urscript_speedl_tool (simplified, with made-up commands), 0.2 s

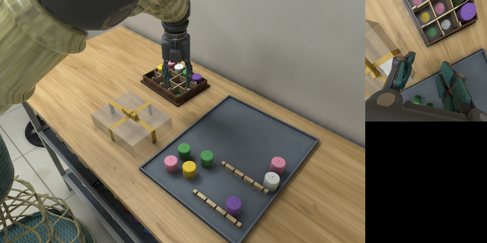R -33 537 752, -1 100 1, 100 1 -2, 54. Base. Camera 675, -2 69 72, 100 3 0

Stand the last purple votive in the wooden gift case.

speedl(in_tool([-0.229, 0.086, 0.000, 0.00, 0.00, 0.00]), a=5)
rq_move(131)
set_base([0.000, 0.000, 0.00])
